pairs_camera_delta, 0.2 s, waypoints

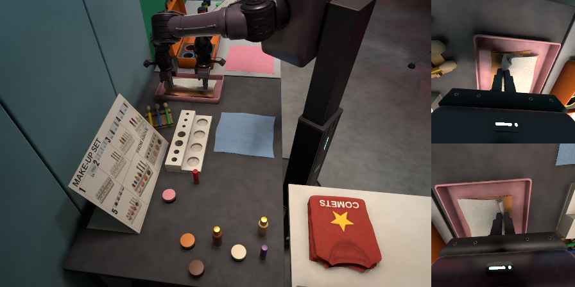R -49 -281 1474, 3 67 74, -12 74 -66, 5. L -222 -292 1493, 6 52 85, 12 -85 51, 4. Base. Camera 963, -3 -67 -74

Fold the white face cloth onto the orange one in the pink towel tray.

R: position x=+0 y=+10 z=+1 rotation rx=+0.0 ry=+0.0 rz=+0.0 grip=+2 | L: position x=-1 y=+11 z=+1 rotation rx=+0.5 ry=-0.1 rz=-0.7 grip=-4 | base forward=+0 left=+0 turn_left=+0.0
